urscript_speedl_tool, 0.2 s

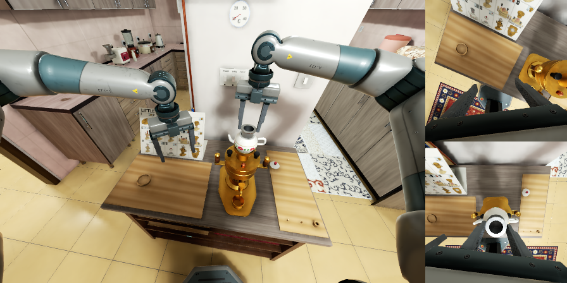R 141 336 444, 0 100 1, 96 0 -28, 59. L -134 414 376, 0 100 0, 91 0 42, 108. Camera 1521, 0 68 73, 100 0 0

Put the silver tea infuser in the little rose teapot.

speedl(in_tool([-0.001, 0.001, 0.023, 0.00, 0.00, 0.00]), a=5) # right
rq_move(158) # right
speedl(in_tool([0.000, 0.000, 0.000, 0.00, 0.00, 0.00]), a=5) # left
rq_move(40) # left
